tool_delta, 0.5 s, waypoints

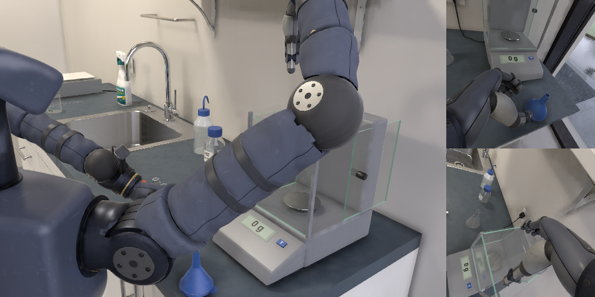R 142 134 832, 0 100 0, 16 0 99, 96, tips 15 -12 123, 21 106 124, 4 106 125, -13 107 122, -28 104 102. L -84 475 724, 40 66 -64, -84 -1 -54, 45, tips 15 -17 124, 21 -77 125, 4 -78 125, -12 -78 122, -27 -80 109. Camera 563, 1 36 93, 100 -2 0

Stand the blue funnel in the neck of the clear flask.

R500499500500500500500 L501498508499502502498t500498500i500504500m500505500r500503500l500503500
